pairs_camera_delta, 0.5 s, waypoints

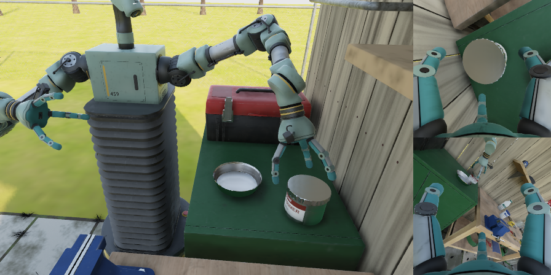R -403 -51 774, 97 18 -15, -18 18 -97, 142, tips 0 -82 147, 71 41 147, -71 41 147. L 259 92 704, 24 97 10, -97 24 2, 139, tips 0 78 147, 67 -39 147, -67 -39 147. Camera 543, 1 -88 -48

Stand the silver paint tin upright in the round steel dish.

R: position x=+0 y=+0 z=+0 rotation rx=-0.1 ry=+0.0 rz=+0.0 | L: position x=+13 y=+66 z=+16 grip=+1 thumb thumb_x=+0 thumb_y=+0 thumb_z=+0 index index_x=+0 index_y=+0 index_z=+0 middle middle_x=+0 middle_y=-1 middle_z=+0
